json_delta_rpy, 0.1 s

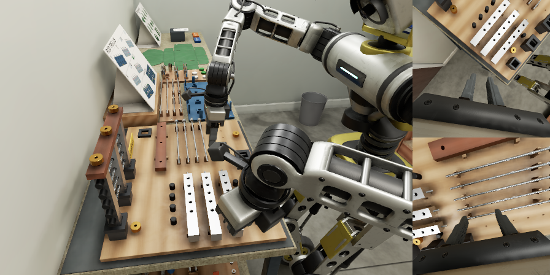R 441 -109 936, 11 0 -99, -1 -100 0, 60. L 441 288 1020, 10 -28 -95, -89 -45 4, 24. Base. Camera 538 584 1419, -10 -82 -57, -99 12 -1

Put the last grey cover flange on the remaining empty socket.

{"right": {"position": {"x": 20.7, "y": -13.8, "z": -2.2}, "rotation": {"roll": 0.0, "pitch": -1.7, "yaw": 0.2}}}
